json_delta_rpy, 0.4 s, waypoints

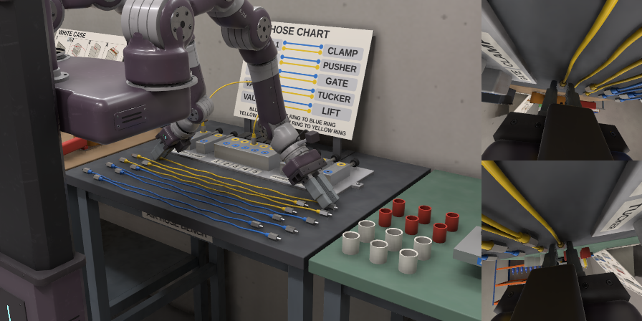R 447 -321 20, -4 -73 -68, 100 -6 0, 20. L 448 241 21, 0 71 -70, -100 0 1, 20. Base. Camera -731 -1020 621, 73 59 -34, 63 -78 -2

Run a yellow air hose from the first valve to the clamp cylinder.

{"right": {"position": {"x": 0.3, "y": 0.1, "z": -0.7}, "rotation": {"roll": 0.1, "pitch": -0.2, "yaw": 0.2}}, "left": {"position": {"x": -0.3, "y": 0.5, "z": -0.5}, "rotation": {"roll": -0.1, "pitch": -0.2, "yaw": -0.1}}, "base": {"forward": -0.1, "left": 0.0, "turn_left": 0.0}}
